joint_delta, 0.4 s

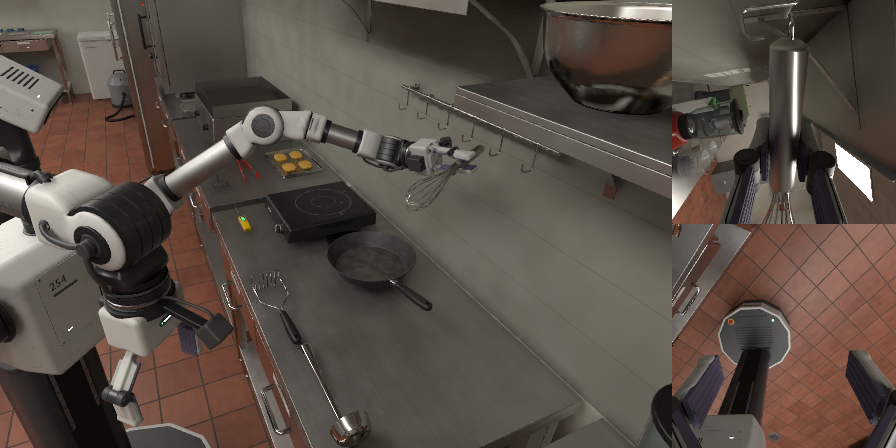R joints 157 0 72 0 -85 0, 564 -247 413, 0 0 -100, 0 -100 0, 96. L joints 133 28 56 101 -50 -41, 825 418 478, 88 -45 18, -24 -6 97, 18. Torso joints 685. Camera 884 -519 851, -31 81 -51, 93 36 1

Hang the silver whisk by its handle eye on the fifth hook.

L473497450492494535482
